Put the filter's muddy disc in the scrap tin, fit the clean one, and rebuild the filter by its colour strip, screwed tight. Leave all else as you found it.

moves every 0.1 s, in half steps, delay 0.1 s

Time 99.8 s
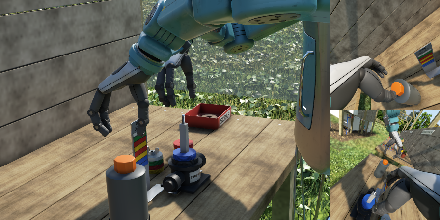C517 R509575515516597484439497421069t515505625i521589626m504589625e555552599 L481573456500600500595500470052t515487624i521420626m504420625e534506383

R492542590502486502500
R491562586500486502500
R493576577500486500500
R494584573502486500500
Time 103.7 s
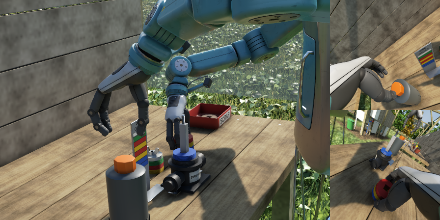C517 R510619554517598489459498409050t515514624i521580626m504579625e574563607 L481573456500600500595500470052t515487624i521420626m504420625e533506383

R500418465
R499412451i500496499
R499410443m500498500
R499410441i500497500
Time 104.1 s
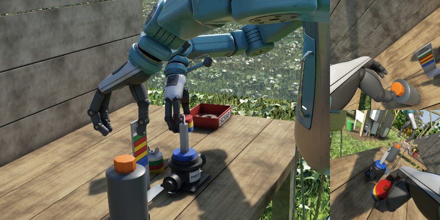C517 R510602546518598490459498409050t515514624i521579625m504578625e572558609 L481573456500600500595500470052t515487624i521420626m504420625e534506383

R499412441500498500500t501506500
R499414439
R501422430
R500436420
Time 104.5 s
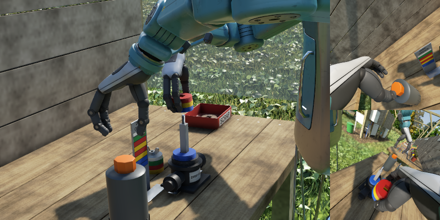C517 R510583533518598490460498408051t515514624i521580626m504579625e563554606 L481573456500600500595500470052t515487624i521420626m504420625e534506383

R500460410t500506499e446488453
R499480406
R498494420498498500500
R499500443
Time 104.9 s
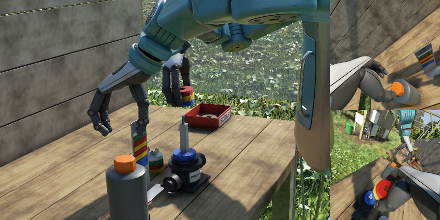C517 R510576514518598490460498408050t515514624i521580626m504579625e553551597 L481573456500600500595500470052t515487624i521420626m504420625e533506383

R500504471
R500502490
R500500500
hold
hold
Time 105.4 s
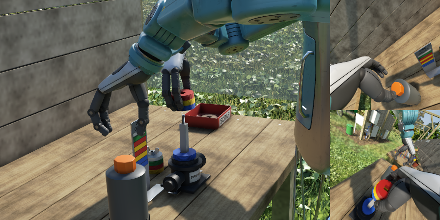C517 R510576509518598490461497408050t515514624i521580626m504579625e549552591 L481573456500600500595500470052t515487624i521420626m504420625e534506383

R502518500t500510499i500493499m500496499
R502536500t500517498i500489499m500494499
R502544500t500519497i500487498m501493498
R500540500t501520497
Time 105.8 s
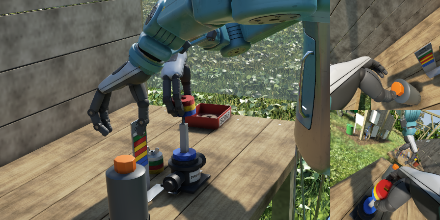C517 R510581509518598490461497408049t515515624i521579626m504578625e551554591 L481573456500600500595500470052t515487624i521420626m504420625e534506383

R500532500m501493498
R500524500
R500524500
R500528500
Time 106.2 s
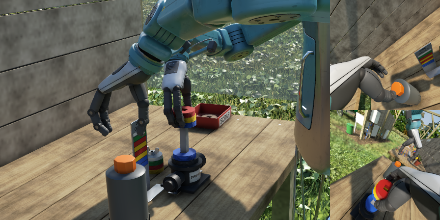C517 R510587509518598489461497408049t514515624i522578625m504578625e552557591 L481573456500600500595500470052t515487624i521420626m504420625e534506383

R502536500
R502538500
R502538500
R502538500
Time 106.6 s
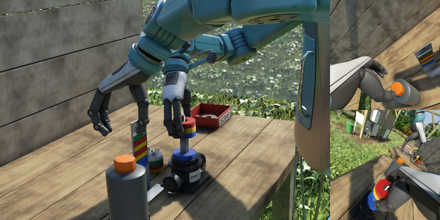C517 R510595509518598489461497408049t514515624i522578625m504578625e554560591 L481573456500600500595500470052t515487624i521420626m504420625e534506383

R502536500
R502534500
R502528500t503520497m500493499
R502522500t503515498i499491499m500495499
